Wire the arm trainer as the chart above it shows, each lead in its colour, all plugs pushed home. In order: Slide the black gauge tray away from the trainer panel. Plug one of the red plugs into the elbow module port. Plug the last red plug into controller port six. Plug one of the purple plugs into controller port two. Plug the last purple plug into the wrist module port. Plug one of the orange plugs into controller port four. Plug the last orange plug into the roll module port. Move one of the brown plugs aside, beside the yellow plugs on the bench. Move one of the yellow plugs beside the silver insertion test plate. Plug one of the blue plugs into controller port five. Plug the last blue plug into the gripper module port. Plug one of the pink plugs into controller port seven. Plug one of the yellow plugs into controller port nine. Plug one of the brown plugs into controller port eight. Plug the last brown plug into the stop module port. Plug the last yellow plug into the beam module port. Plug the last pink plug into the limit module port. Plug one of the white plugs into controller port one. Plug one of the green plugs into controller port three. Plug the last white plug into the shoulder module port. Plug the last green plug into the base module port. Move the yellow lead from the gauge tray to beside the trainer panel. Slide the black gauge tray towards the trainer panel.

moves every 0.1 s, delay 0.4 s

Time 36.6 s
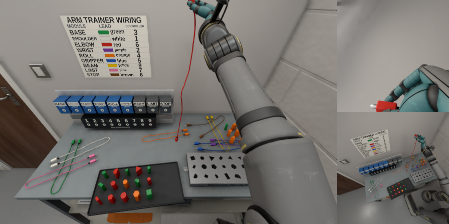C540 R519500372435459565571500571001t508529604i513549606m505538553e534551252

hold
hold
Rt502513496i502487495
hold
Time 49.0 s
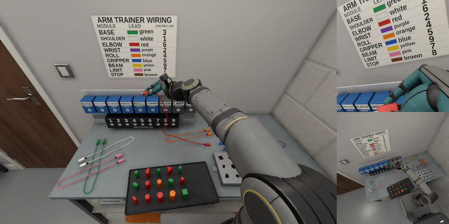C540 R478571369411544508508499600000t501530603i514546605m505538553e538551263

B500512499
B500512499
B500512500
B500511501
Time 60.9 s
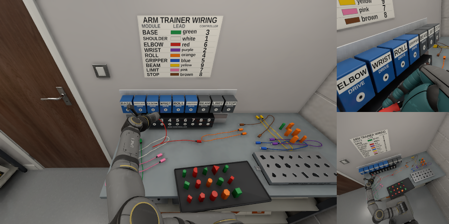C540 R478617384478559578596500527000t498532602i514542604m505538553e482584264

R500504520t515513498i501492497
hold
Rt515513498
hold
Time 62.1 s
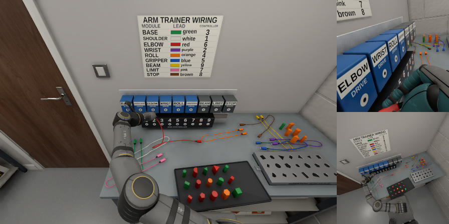C540 R478623393499559581600500501000t498531603i514542605m505538553e481596280

R492535496495492500500t513510499
R492539501495491499500t511510498i501494497
R492541503495489499500t508510498m500500501
R491542504495489499500
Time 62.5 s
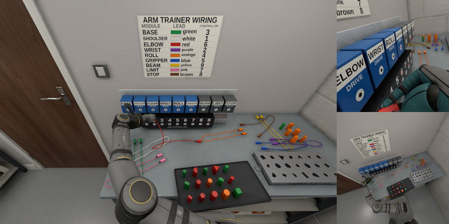C540 R476626390498560580600500502000t500530603i514544605m505538553e480596277

R492541504495489500500t506510498i501491497
R492540504495490500500
R495536504496493500500
R497532503497495500500m500500501
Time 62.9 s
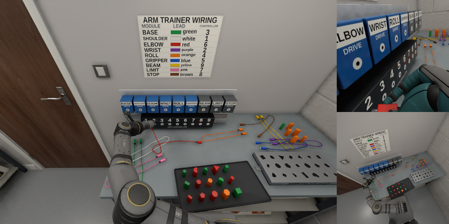C540 R473639390491564576599499513001t504529604i514547605m505538553e479599276

R498527503
R499524502
R500521502
R501518502
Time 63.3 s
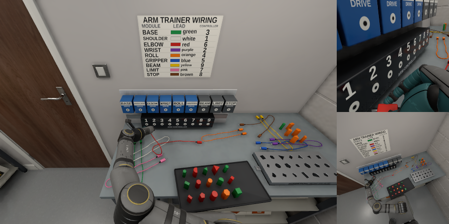C540 R470652391484568572597500523001t504528604i514547606m505538554e478603278

R501512501
R501506501
hold
R501500500
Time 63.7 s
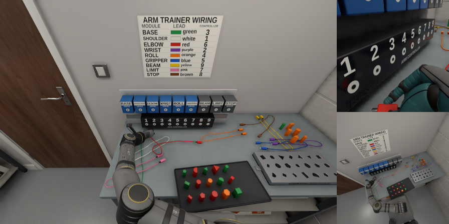C540 R470659391482568571597500524001t504528604i514547606m505538554e478607279

hold
hold
hold
hold
hold
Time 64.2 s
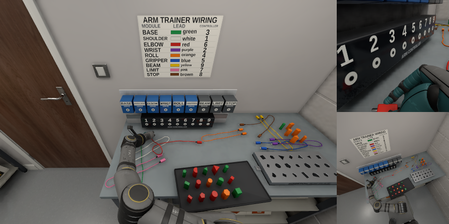C540 R470663392482568571597500524001t504528604i514547606m505538554e478609280

Rt503505499i501496499
Rt500499500i500499500
Ri500501500
Rt500498500i499501500
Rt501498500i500502500
Rt501497500i500503500
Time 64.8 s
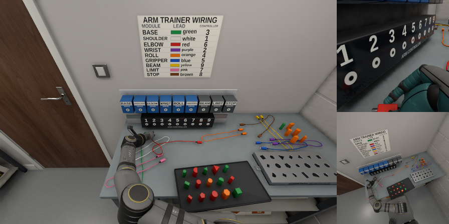C540 R470663392482568571597500524002t504528604i514547606m505538554e478609280

Rt504494500i499508499m500500502
Rt506495500i499508499
Rt506497500m500498504
Rt505499500m500499503
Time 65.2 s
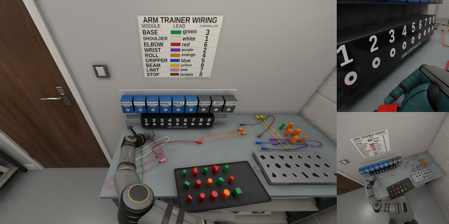C540 R470663392482568571597500524005t504525604i514549606m505538555e478609280

Rm500500502
Rt502500500m500500502
hold
Rm500500502
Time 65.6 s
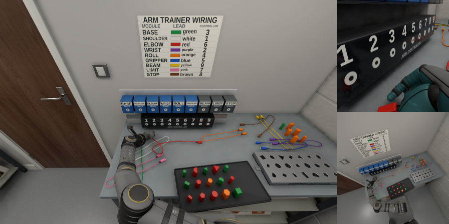C540 R470663392482568571597500524013t510521605i513557605m505536558e478609279

Rm500500502
hold
Rm500500502
hold
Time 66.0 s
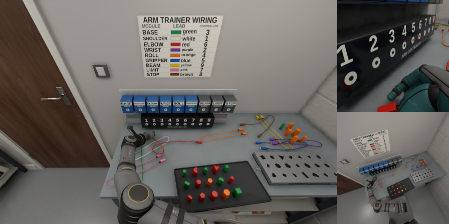C540 R470663392482568571597500524014t512521605i513558605m505536560e478609279

hold
hold
hold
R501489499e501490499
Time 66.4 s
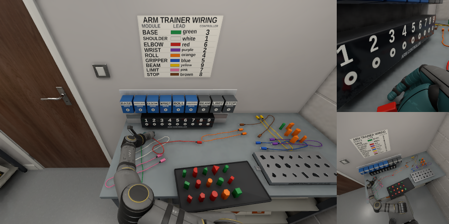C540 R470663392482568571597500524014t512521605i513558605m506536562e478609279

R501478497
R501462492
R501450485
R501439478
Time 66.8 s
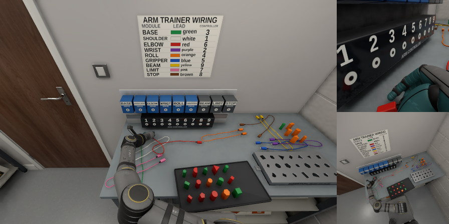C540 R470662391482568571597500524014t512521605i513558605m506536563e478608279

R502433473
R502434472e510459470
R502440474
R502452480
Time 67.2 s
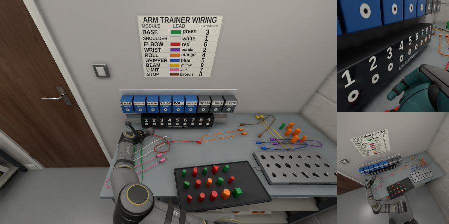C540 R470651388482568571597500525014t512521605i513558605m506536563e478602276

R502465486
R502479492500500500500
hold
hold
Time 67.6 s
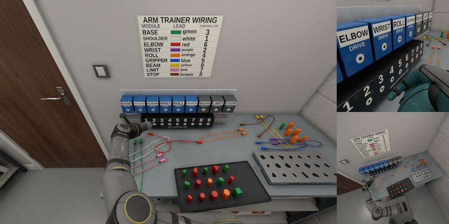C540 R470628379482568571597500525014t512521605i513558605m506536563e481586265

hold
hold
R500499500
R499494498499499500500
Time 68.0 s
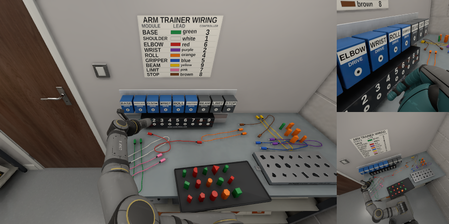C540 R470622377482568571597500525014t512521605i513558605m506536563e483583263

R497485495498497501500
R494473491497494502500e507487490
R492461486495491503500e511482485
R491450480494487504500e515478481
R491441475492483506500e522472478
R494434470491478507500e528468476
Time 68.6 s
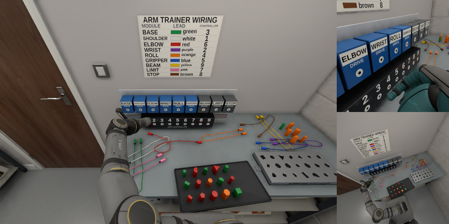C540 R469619375479569569596501527014t512521605i513558605m506536563e484581261

R498430467490474509500e535465477
R503429465489469510500e542464479
R509431465490464512500e549464484
R514436466492459513500e554465489
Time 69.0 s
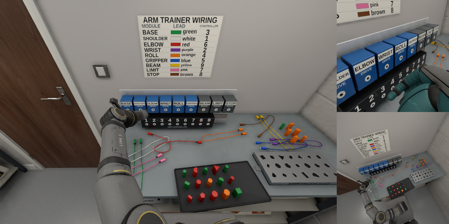C540 R465601367464573559590509543014t512521605i513558605m506536563e490573255

R518442470495454515500e560467495
R521453476499452516500e563470504
R522468486503451517500e564475514
R522485497506453518500e561481525
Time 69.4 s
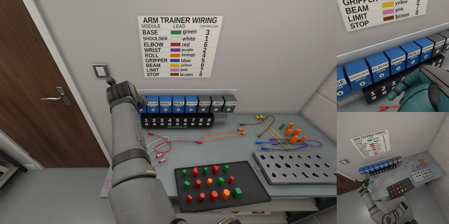C540 R465581356441572536570523567014t512521605i513558605m506536563e500564249

R520504507508457518500e554487536
R515521516509462518500e545493544
R509537521510468516500
R503550523510473514500
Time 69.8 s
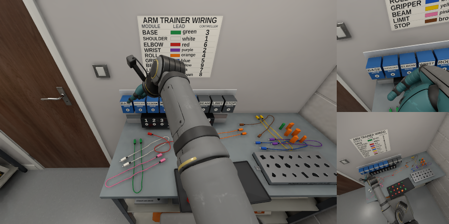C540 R471565347419558493515531594014t512521605i513558605m506536563e524553251

R498558522511478511500e512507549
R494562518511482509500e503509546
R491563515510486505500e494511540
R490561511510490503500e490511534
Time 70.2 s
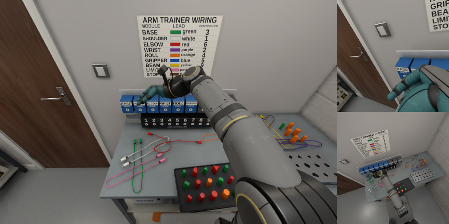C540 R474572350417546468476522595014t512521605i513558605m506536563e535551261

R492554508509493501500e489510527
R494544505507495500500e490509520
R496532503505496499500e492507514
R498521501503498499500e495504509
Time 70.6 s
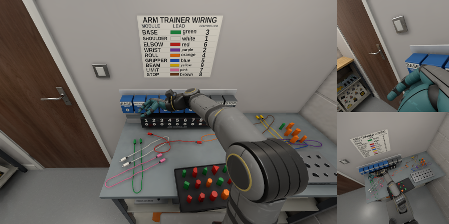C540 R473591356421543457455508589014t512521605i513558605m506536563e538553277

Re497502504
hold
hold
hold
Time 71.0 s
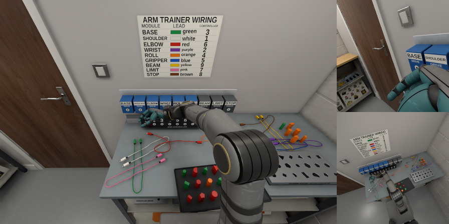C540 R470607357424546455450501586014t512521605i513558605m506536563e535557285

R504505505498503496500
R507512510496506491500
R511521516493512484500
R514527519492517480500
R515529520493521477500
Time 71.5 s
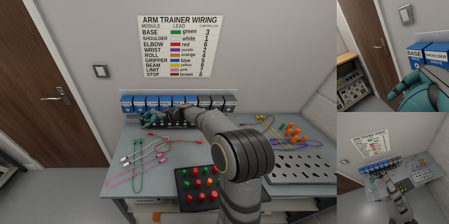C540 R470608357424547455450500586014t512521605i513558605m506536563e534557286

R516527519495522478500
R513521516498519481500
R510516512500515486500
R506509507501509492500
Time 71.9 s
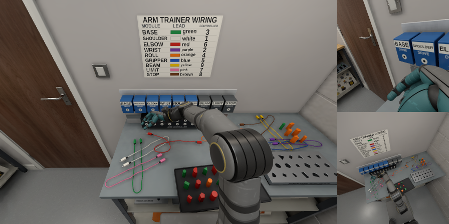C540 R474615362427556461463515592014t512521605i513558605m506536563e533557285

hold
R501501502500502499500
R501500501
hold
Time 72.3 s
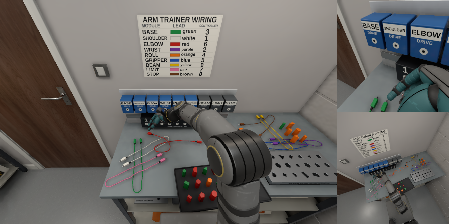C540 R478623368433570474487523596014t512521605i513558605m506536563e531556283

hold
hold
hold
R500500500
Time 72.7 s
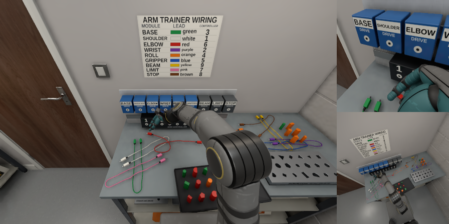C540 R478623368434571476490523597014t512521605i513558605m506536563e531556283

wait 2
R501500499
B500502500
B500503500
B500505500
B501506500
B501508500
R500500501 B501509501
B501511501
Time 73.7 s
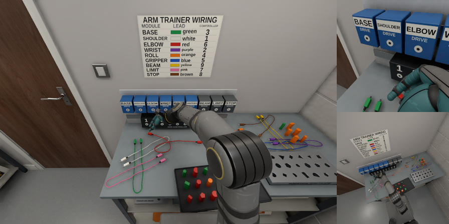C540 R478623368434571476490523597014t512521605i513558605m506536563e531556283

B501511500
B501511500
B501511500
B501511501
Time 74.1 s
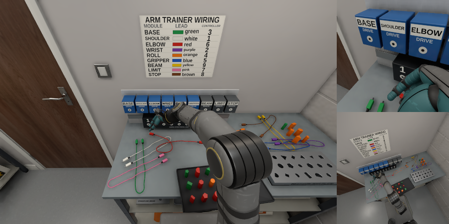C540 R478623368434571476490523597014t512521605i513558605m506536563e530556283

B500510501
B500509500
B501508500
B501507500
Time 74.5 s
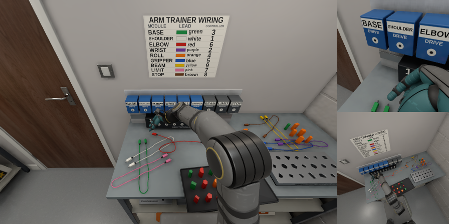C540 R478623368434571476490523597014t512521605i513558605m506536563e530556283

B500505500
hold
B500501500
hold
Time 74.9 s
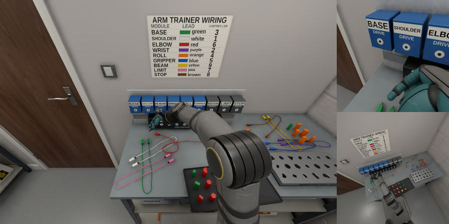C540 R478623368434571476490523597014t512521605i513558605m506536563e531556283

hold
hold
hold
R504506504501505496500
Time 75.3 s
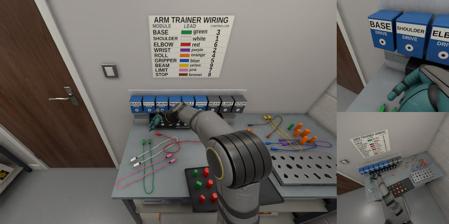C540 R478623368434571476490523597014t512521605i513558605m506536563e531556283

R508513509503512492500
R514525516507521488500
R518533521511527487500
R517531520511524491500
R513524516510517497500
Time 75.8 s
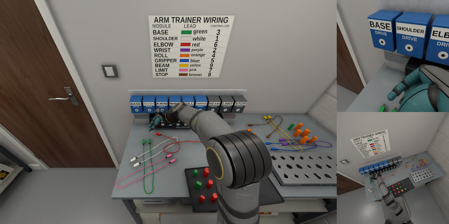C540 R479624369435572478492523597014t512521605i513558605m506536563e531556283

R511518512508510501500
R511519510506507501500
R510519509505506501500
R509518509505506501500
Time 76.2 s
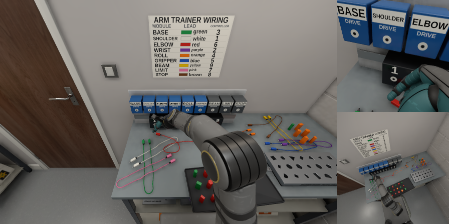C540 R484634375441581502520512597014t512521605i513558605m506536563e528557283

R509513509506506503500e545513525
R509511509506506503500e544515524
R508510510507506504500e539518523
R513522517507506509500e546532532
